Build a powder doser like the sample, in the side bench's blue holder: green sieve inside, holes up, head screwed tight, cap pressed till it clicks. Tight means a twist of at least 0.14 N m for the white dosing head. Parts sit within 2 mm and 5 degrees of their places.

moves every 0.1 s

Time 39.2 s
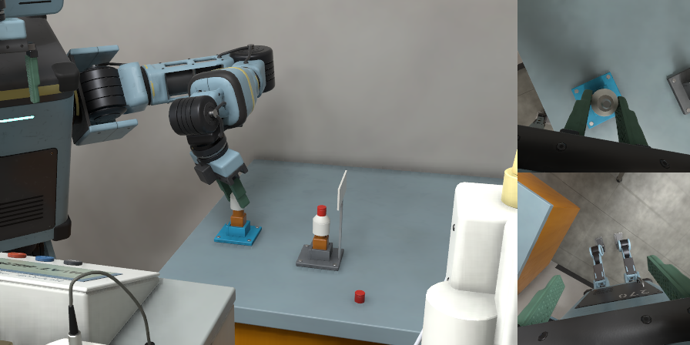C520 R396560490500600500416500445110e348538439 L489622542535590528563500422031e495566599

L500502499
hold
hold
L500501500500500500517
L500501500499500501500
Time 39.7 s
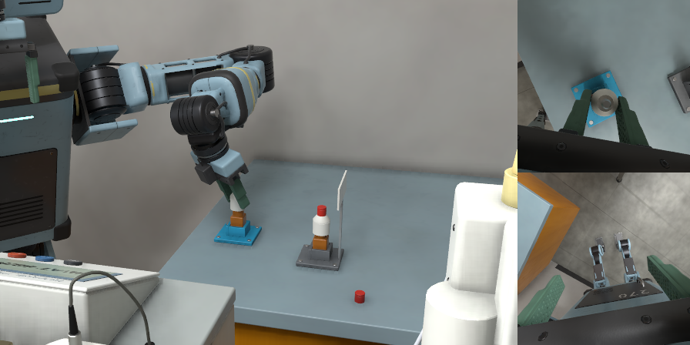C520 R396560490500600500416500445110e348538439 L489622541534590527563500422040e495566599

L500501500497500504500
L500500500494500508500
L499501500490500512500
L499502499488500515500
L499501499488500515500
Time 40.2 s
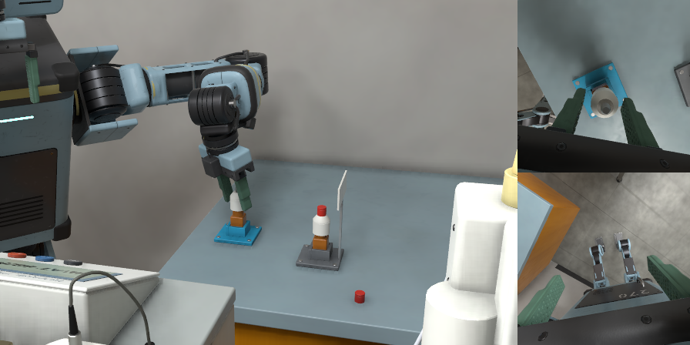C520 R396560490500600500416500445110e348538439 L489623541517597514562500422048e491571610

L500501499489500514500
L500501500492500511500
L499500500494498507500
L499500500497492503500
L500500500499487501500
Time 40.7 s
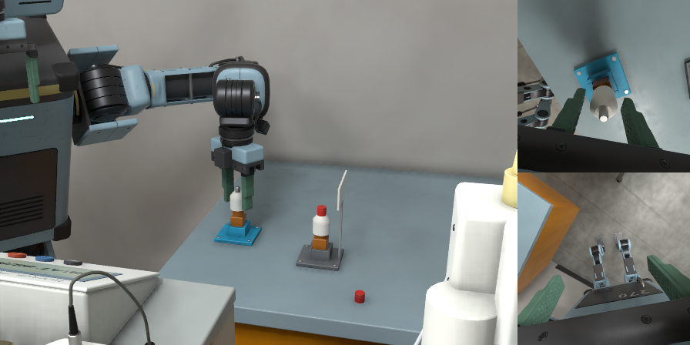C520 R396560490500600500416500445110e348538439 L489623541500600500566500425048e487576618

L500500500500490500500
hold
hold
L500500500500500500480
hold
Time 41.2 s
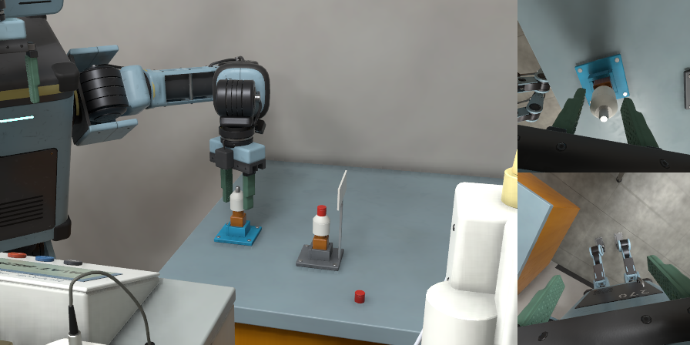C520 R396560490500600500416500445110e348538439 L489623541500600500573500431041e487576618

hold
hold
L500500500500504500500
L500500500500523501495
L500501500500543501500
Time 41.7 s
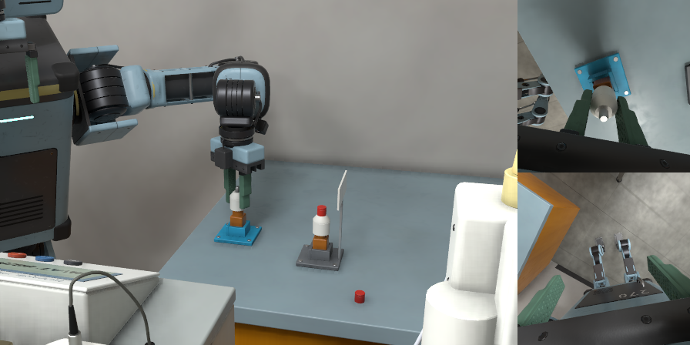C520 R396560490500600500416500445110e348538439 L488623541500600500562500422031e487576618

L500501499500552500500
L500501499500554500500
L500501500499555500500
L500501500499554501500
L500501499500554501500e499502499
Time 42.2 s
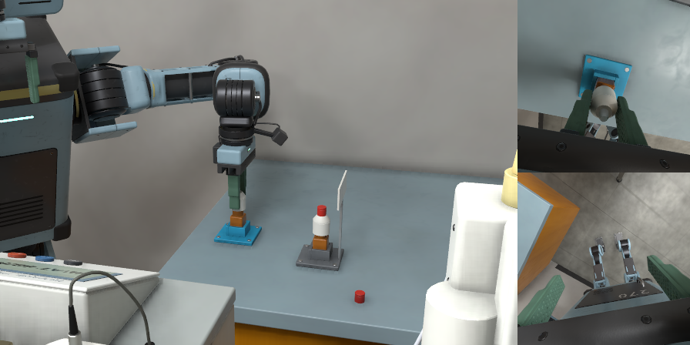C520 R396560490500600500416500445110e348538439 L488623541500600500466500406031e487576618

L500501499500554500500
L500501499500554500500
L500501499499555501500
L500501500499554501500
L500501499499555501500
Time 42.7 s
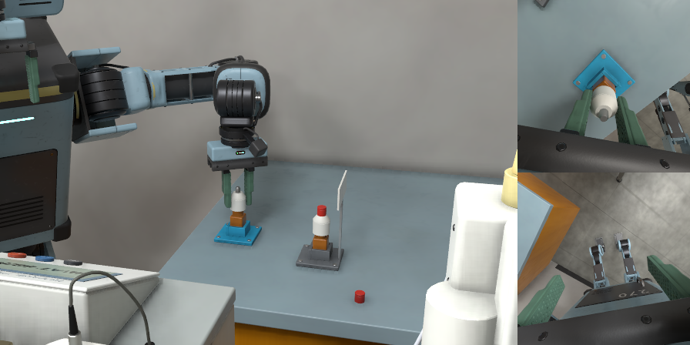C520 R396560490500600500416500445110e348539439 L489623541500600500402500481031e487576618

L500501499500554500500
L500501499500554500500e500502500
L500501500500555501500
L500501500499555501500
L500501500499554500500
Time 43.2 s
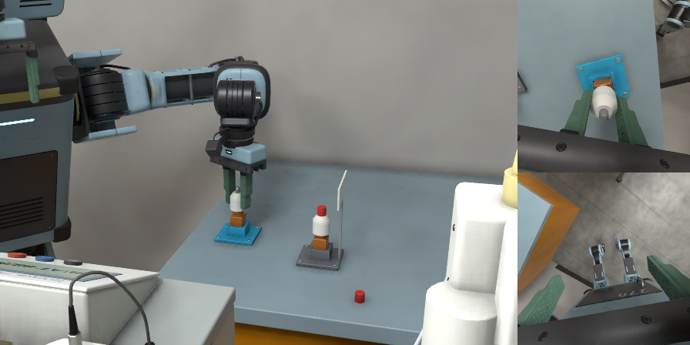C520 R396560490500600500416500445110e348539439 L489623541500600500433500574031e487576618

L500501499500554500500
L500501499500554500500
L500501500500554501500
L500501500499555501500
Re500500499 L500501500499554500500e500504500
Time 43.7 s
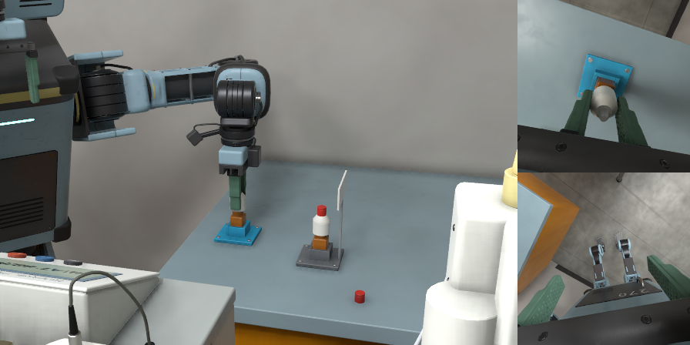C520 R396560490500600500416500445110e348539439 L489623541500600500530500596031e487576618

L500501500500554500500
L500501500500556500500
L500501500500555501500
L500501500500551500500
L500500500500532500500
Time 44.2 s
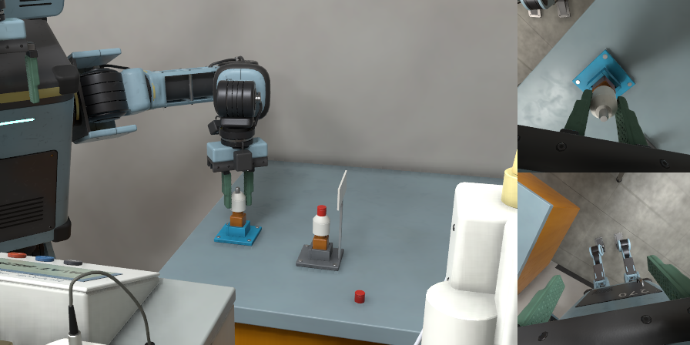C520 R396560490500600500416500445110e348539439 L488624541500600500597500526031e487576618

hold
hold
L500500500500500500500
hold
L500500500500500500514
L500500500500500500509
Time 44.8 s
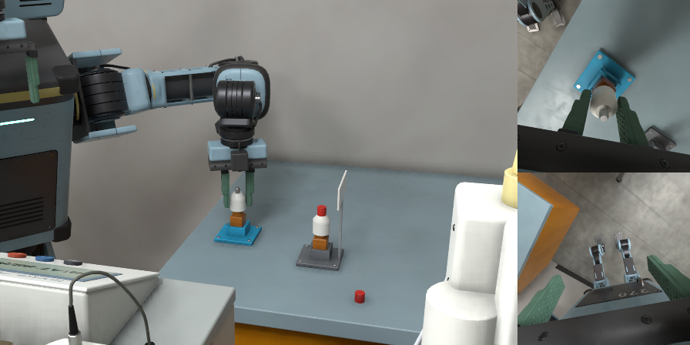C520 R396560490500600500416500445110e348539439 L488624541500600500599500516041e487576618

hold
hold
L500500500500496500500
L500500500500478500500
L500500500500459500500
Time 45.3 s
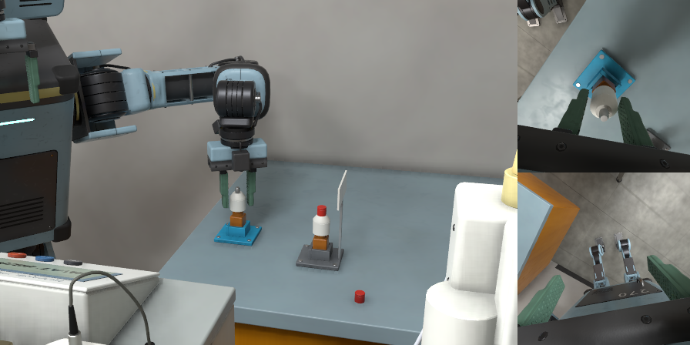C520 R396560490500600500416500445110e348539439 L488624541500600500595500530040e487576618

L500500500500451500500
L500501500500449500500
L500500500500449499500
L500500500501449499500
L500500500501449500500
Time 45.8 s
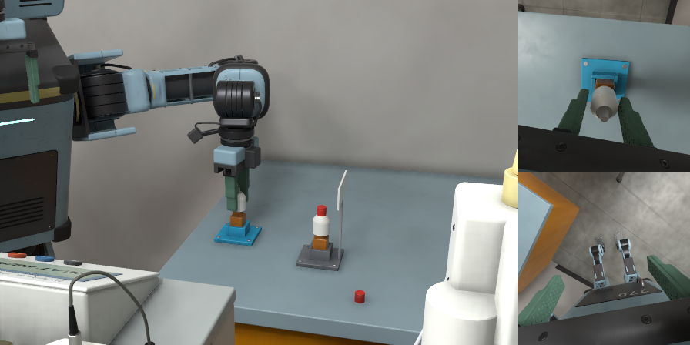C520 R396560490500600500416500445110e348539439 L488624541500600500530500595040e487576618

L500500500500449500500
L500500500500448500500
L500500500500448500500
L500500500500449500500
L500500500501449500500e500502499
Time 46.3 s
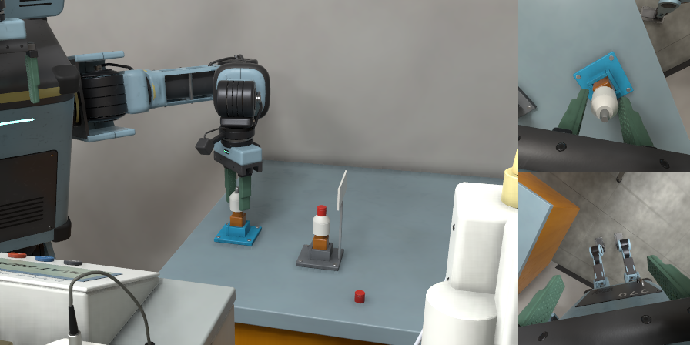C520 R396560490500600500416500445110e348539439 L488624541500600499438500579040e487575618

L500500500501448500500
L500500500500449499500
L500500500500449499500
L500500500500449500500
L500500500500449500500
